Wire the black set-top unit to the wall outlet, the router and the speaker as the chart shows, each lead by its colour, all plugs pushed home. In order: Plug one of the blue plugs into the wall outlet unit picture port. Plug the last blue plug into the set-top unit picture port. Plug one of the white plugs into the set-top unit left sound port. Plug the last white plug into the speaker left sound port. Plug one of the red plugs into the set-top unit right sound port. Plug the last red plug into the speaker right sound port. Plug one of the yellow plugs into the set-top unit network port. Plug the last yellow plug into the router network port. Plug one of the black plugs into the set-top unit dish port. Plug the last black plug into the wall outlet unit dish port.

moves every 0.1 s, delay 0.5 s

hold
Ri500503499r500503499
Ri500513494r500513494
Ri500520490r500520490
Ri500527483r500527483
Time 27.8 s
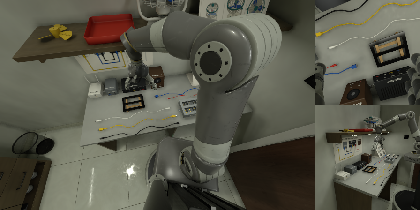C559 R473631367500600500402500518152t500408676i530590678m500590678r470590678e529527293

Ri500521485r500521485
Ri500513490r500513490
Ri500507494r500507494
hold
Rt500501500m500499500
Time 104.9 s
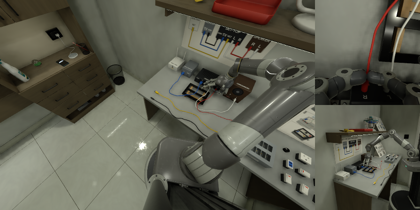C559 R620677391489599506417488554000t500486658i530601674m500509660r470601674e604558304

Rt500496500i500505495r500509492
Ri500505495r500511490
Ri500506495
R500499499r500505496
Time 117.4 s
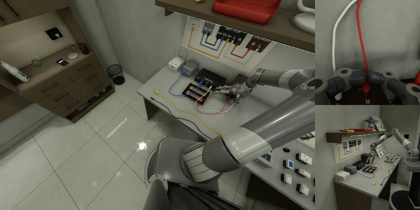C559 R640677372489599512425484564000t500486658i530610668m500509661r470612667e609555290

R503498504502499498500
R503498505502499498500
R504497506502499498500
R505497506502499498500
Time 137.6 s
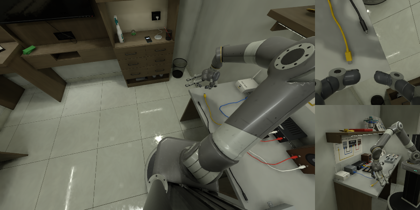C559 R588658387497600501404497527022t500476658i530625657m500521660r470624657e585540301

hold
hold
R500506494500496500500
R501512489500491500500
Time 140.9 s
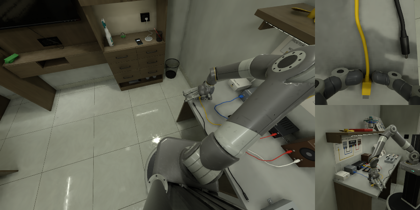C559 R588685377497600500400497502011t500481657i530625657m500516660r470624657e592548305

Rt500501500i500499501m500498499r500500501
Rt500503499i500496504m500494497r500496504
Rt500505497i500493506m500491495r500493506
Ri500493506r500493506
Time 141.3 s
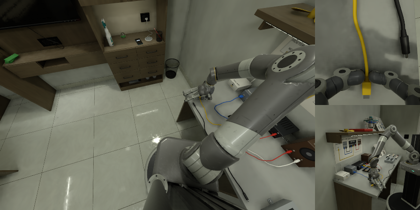C559 R588685377497600500400497502003t500484658i530625657m500510660r470624657e592548305

Ri500492506r500492506
Ri500492506r500492506
Ri500492506r500492506
Ri500492505r500492505
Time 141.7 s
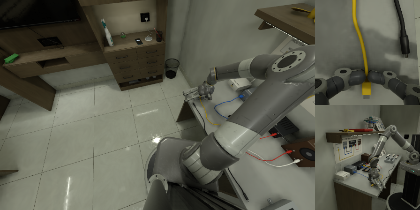C559 R588685377497600500400497502002t500485658i530623659m500510660r470623659e591548305

R500500500i500492505r500492505
R500496500i500493504r500492505
R501492500i500493504r500492505
R501490500r500492505
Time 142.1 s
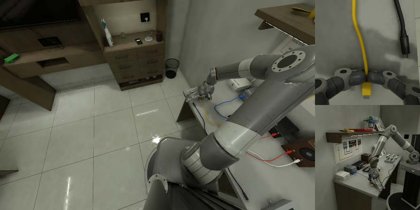C559 R588685377497600500400497502001t500485657i530612667m500509660r470613666e592548305

R500488500i500496502r500492504
R500482500
R500476500i500497501r500495502
R500474500r500495502
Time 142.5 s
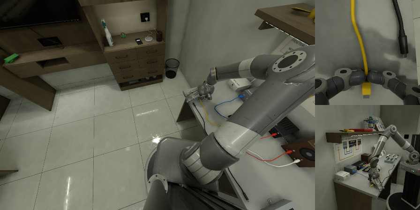C559 R588683377496600500400496502001t500485658i530604672m500509660r470608669e591547304

R500477500i500497501
R500487500
hold
hold
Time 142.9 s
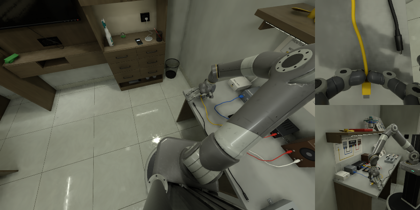C559 R588677377497600500400497502001t500485658i530599675m500509660r470599674e589543300

hold
hold
R503495502500504500500
R507490505500508500500
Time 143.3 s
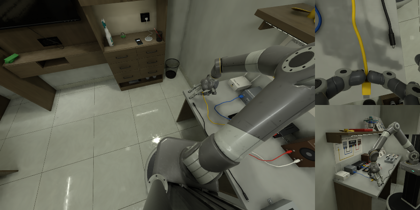C559 R588669377497600500400497502001t500485658i530596676m500509660r470595676e587540298

R512486507500513499500
R515483509500517499500
R517481511499520499500
R520480512499522499500
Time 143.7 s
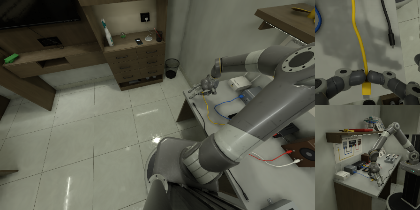C559 R589668377497600500400497505001t500485658i530595676m500509660r470595676e587540297

R521483512499523499500
R521487512500523499500
R521491512500523499500e504506507
R521494512499523499500
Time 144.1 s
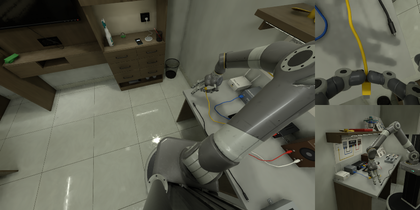C559 R596660382498600500406498533001t500485658i530595676m500509660r470595676e585539298

R522499512500523500500
R522501513500522500500
R522502512500522499500
R524504513500523499500
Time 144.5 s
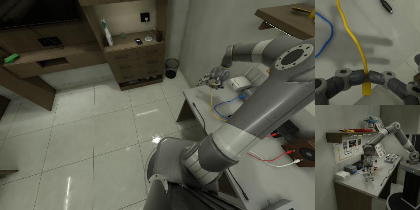C559 R606654387499600500424500565001t500485658i530595676m500509660r470595676e585541300

R531509515501521500500
R541514518502518500500
R547519518503513500500
R547521516503507500500
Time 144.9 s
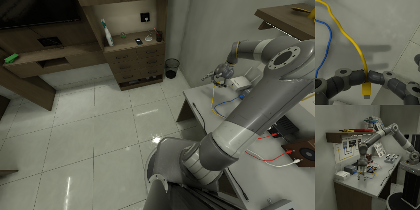C559 R614655392500600500447500585001t500485658i530595676m500509660r470595676e587546306

R540521513503503500500
R531521510503502500500t500503499i500503498m500495497r500504499
R522522507i500507497r500507497
R517522505i500509496r500508496
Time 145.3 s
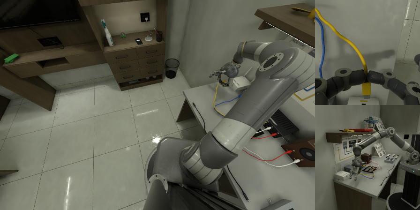C559 R631660400499600501473498596001t500485658i530595676m500509660r470595676e594557314

R512521504i500507496r500507496
R509519503
R505511502i500503498r500504498
hold
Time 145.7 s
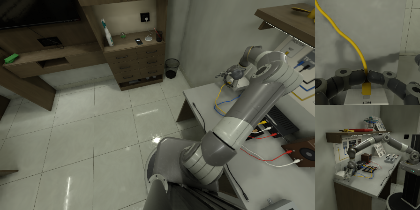C559 R645670404499600504477496597001t500485658i530598674m500509660r470599675e601570319

hold
R499500499
hold
hold
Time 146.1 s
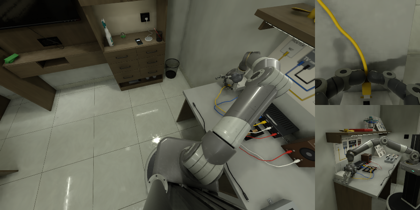C559 R650678406499600504476495597002t500485658i530605671m500510660r470606671e604577321

R502499501500500499500
R505500501499501498500
R507501501498501498500
R506501501498500498500
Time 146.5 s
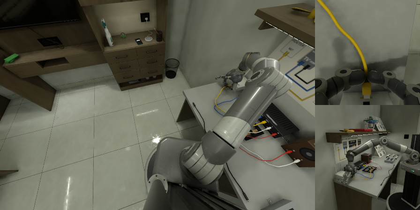C559 R649678405499600505476495597002t500485658i530607670m500510660r470607670e604577321

R505500502498500499500
R503499502
R503500501
R504500500
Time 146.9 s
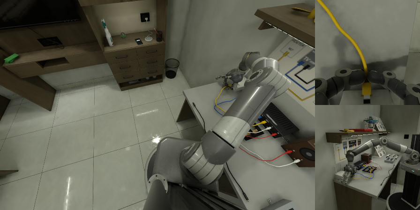C559 R652678406501600503477498597002t500485658i530607670m500510660r470607670e603578322

R504499501
R503500502
R502500502
hold
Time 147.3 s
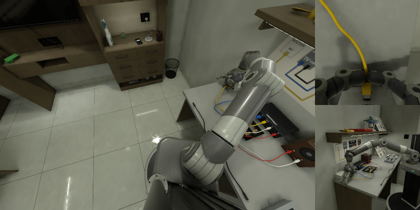C559 R653678406502600501477499597002t500485658i530607670m500510660r470607670e603581324

hold
R504499500
R506499501
R508499501500500501500
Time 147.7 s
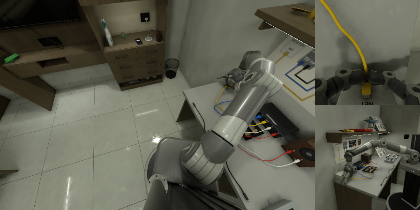C559 R654678407502600501477499597002t500485658i530607670m500509660r470607670e603583325

R508499502
R509499502
R510499501500500500500t500504498i500499501m500493497r500499500
R510500501i500496502m500493496r500498501
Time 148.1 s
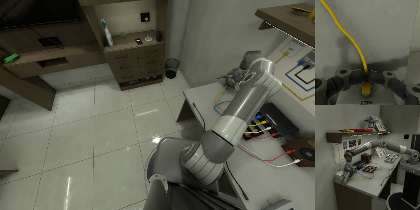C559 R655678407502600501477499597002t500485658i530607670m500509660r470607670e604584325

Rt500505498i500494503m500492496r500496502
Rt500505497i500493503r500493504
R506499500i500494503r500493504
R505499500i500495503r500494503
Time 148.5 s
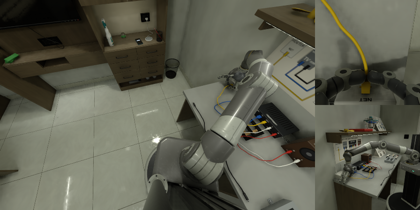C559 R657677408500600501477499597001t500485658i530606670m500509660r470606670e604587326

R502499500
R499500499i500498501
R499500499t500503498i500506497m500496497r500506497
Rt500498499i500517490m500504499r500517490
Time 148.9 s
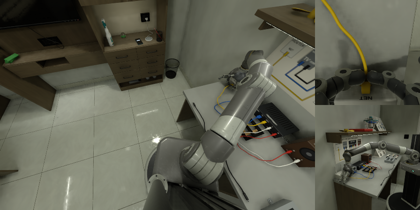C559 R657678408500600501478499597001t500484658i530599674m500509660r470601674e604588327

Rt500495500i500521487m500509500r500521486
R499499501t500495500i500519487m500509500r500519486
Ri500513490r500513490
hold
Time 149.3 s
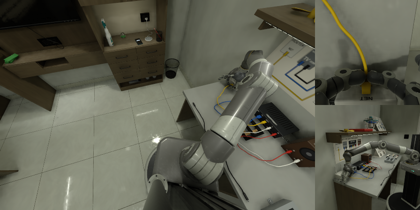C559 R657678408501600501477499597002t500484658i530600674m500509660r470601674e604586326

hold
R499499499
R497491498i500501499
R492480497500502501500t500497500m500503500
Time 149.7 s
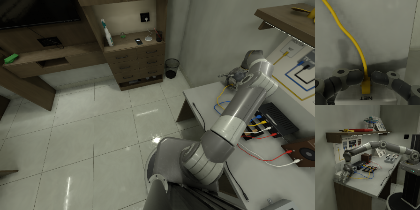C559 R657677408501600501477499597015t500480658i530622659m500518660r470624658e604586326

R483472491500505501500
R475472483500508500500e492454479
R478480470500509500500
R486490458500509500500
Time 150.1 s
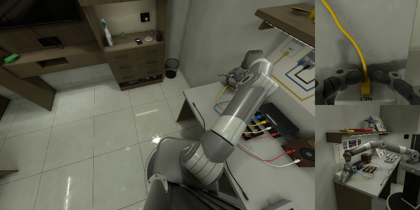C559 R655675408500600501478499597016t500479657i530624657m500519660r470625657e603585326

R491496449500510501500
R491497443500510501500
R491498439499511501500
R491499437499511501500
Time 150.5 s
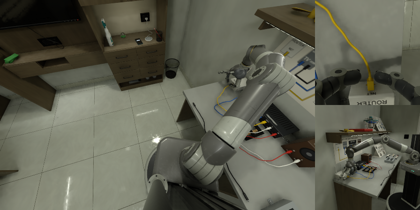C559 R647665400501600502488498599021t500477657i530625657m500522660r470625657e601566317

R491499438499511501500
R492499438499510501500
R492499438499510501500
R493499438499510500500
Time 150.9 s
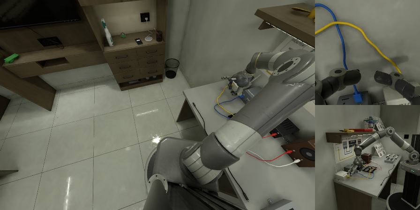C559 R643664372501600503506497600022t500477657i530625657m500522660r470625657e596548300

R494499438499509500500
R494500438500509501500e483485471
R495500438500509501500e483487472
R495500438499509501500
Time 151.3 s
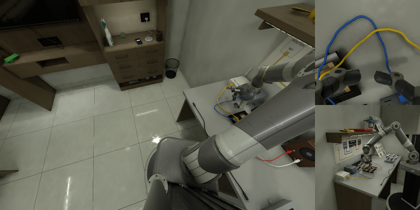C559 R639663348501600503520497598022t500477657i530625657m500522660r470625657e588535285

R494500439499509501500
R494501439499509500500
R494501438499510500500
R492501438499512501500
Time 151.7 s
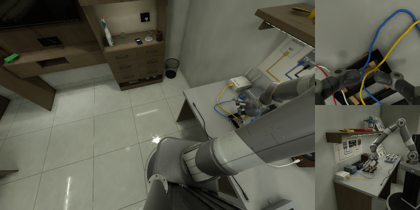C559 R637663320501600503534496594022t500477657i530625657m500522660r470625657e578528272

R490502438499514501500
R489503439500515500500
R487504440500517500500
R485504440499519500500
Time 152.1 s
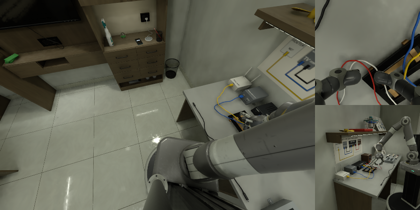C559 R634664293502600503547497588022t500477657i530625657m500522660r470625657e569524263

R484505440499521500500
R482506441499523500500
R482507445499523500500
R482506451499521500500
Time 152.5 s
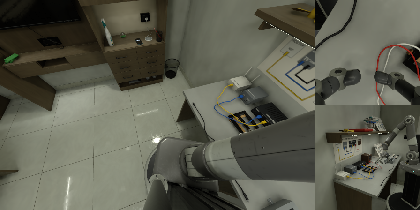C559 R628665262502600503569496572022t500477657i530625657m500522660r470625657e562522258

R484505459499518501500
R489504470499514501500
R494503482499509500500
R497501492499504500500
